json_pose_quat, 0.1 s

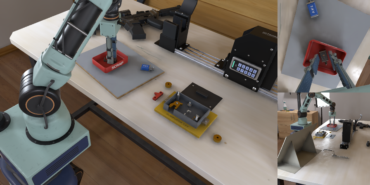R 438 135 48, 0 0 -100, -87 -48 0, 36. Base. Camera -205 -543 697, 57 46 -68, 65 -76 4
{"arm": {"position": [0.438, 0.135, 0.048], "rotation": [0.001, -0.862, 0.508, 0.002], "gripper": 0.036}, "base": [0.000, 0.000, 0.000]}

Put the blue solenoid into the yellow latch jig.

{"arm": {"position": [0.438, 0.135, 0.066], "rotation": [0.001, -0.864, 0.504, 0.002], "gripper": 0.046}}
